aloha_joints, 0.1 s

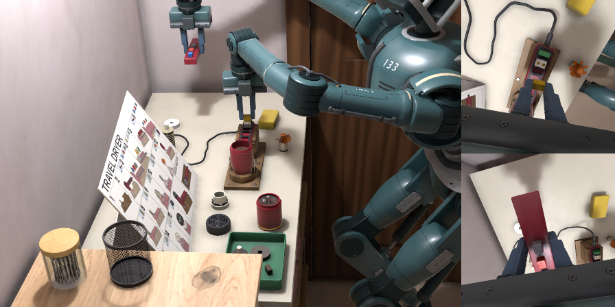R joints 123 26 -126 48 -56 96 115, 588 -301 227, 0 -1 -100, -98 20 0, 34. L joints 104 1 -93 73 -75 91 -23, 464 -66 132, 0 -1 -100, -100 8 0, 19. Torso joints 277. Base. Camera 561 1622 1077, -2 -85 -53, -100 7 -7
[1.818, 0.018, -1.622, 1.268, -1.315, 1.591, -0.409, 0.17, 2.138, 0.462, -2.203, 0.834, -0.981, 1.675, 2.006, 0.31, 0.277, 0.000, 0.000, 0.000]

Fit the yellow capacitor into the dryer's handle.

[1.794, -0.003, -1.628, 1.247, -1.338, 1.573, -0.516, 0.13, 2.138, 0.462, -2.203, 0.834, -0.980, 1.676, 2.006, 0.22, 0.277, 0.000, 0.000, 0.000]
